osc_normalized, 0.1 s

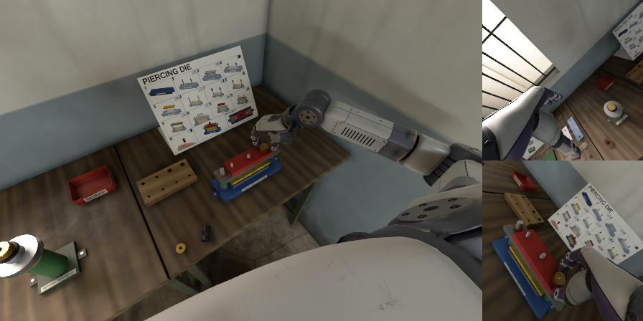R 501 -288 988, 2 0 -100, 84 54 2, 32, tips 14 23 124, 24 70 125, 6 70 125, -10 40 63, -21 40 55. L 357 514 1380, 0 0 -100, -100 0 0, 96, tips 15 12 123, 21 -106 124, 4 -106 125, -13 -107 122, -28 -104 102. Base. Head -24 53. Camera 117 -31 1515, 55 -24 -80, -41 -91 0

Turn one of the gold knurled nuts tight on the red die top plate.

[0.004, -0.003, -0.005, -0.002, -0.006, 0.149, 0.35, 0.000, 0.000, 0.000, 0.000, 0.000, 0.000, 0.000, 0.000, 0.000, 0.001, -0.002, 0.008, 0.000, 0.000, 0.000, 0.000, 0.000, 0.000, 0.000, 0.000, 0.000, -1.00, 0.000, 0.000, 0.000, 0.000, 0.000, 0.000, 0.000, 0.000, 0.000, 0.000, 0.000, 0.000, 0.000, 0.000, 0.000, 0.000, 0.000, 0.000, 0.000, 0.000]
